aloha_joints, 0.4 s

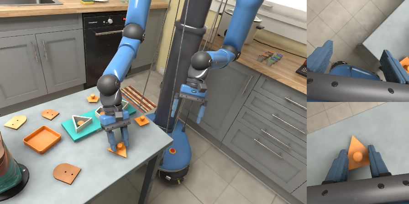R joints -13 19 64 23 -62 130, 596 -20 34, 29 41 -86, 83 -56 1, 40. L joints -18 -19 122 -13 -80 -150, 403 162 114, 45 9 -89, 20 -98 0, 94. Torso joints 727. Camera 1006 183 610, -76 -21 -61, -38 91 16
[-0.320, -0.329, 2.133, -0.233, -1.391, -2.622, 1.00, -0.223, 0.331, 1.124, 0.396, -1.084, 2.267, 0.43, 0.727]

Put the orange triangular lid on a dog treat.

[-0.321, -0.329, 2.133, -0.234, -1.391, -2.622, 1.00, -0.225, 0.337, 1.117, 0.390, -1.089, 2.272, 0.15, 0.727]
